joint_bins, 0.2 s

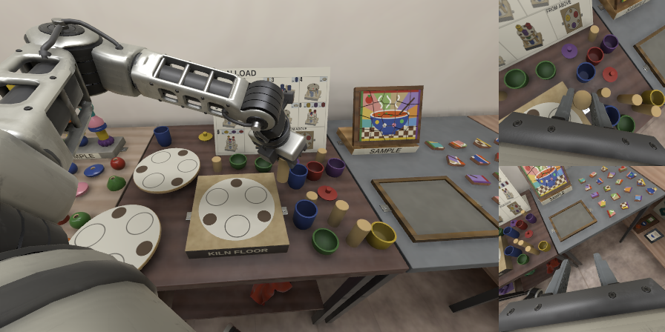R joints 148 105 -115 129 -88 83 12, 371 -367 292, 61 19 -76, 30 -95 0, 44. L joints 103 50 -109 120 -115 64 67, 479 166 149, 49 -9 -86, -18 -98 0, 30. Torso joints 374. Base. Head 32 42. Camera 111 44 473, 63 39 -68, 53 -85 0

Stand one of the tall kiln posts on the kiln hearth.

128 128 128 128 128 128 128 102 134 165 124 145 130 126 106 50 128 128 128 128 128 128
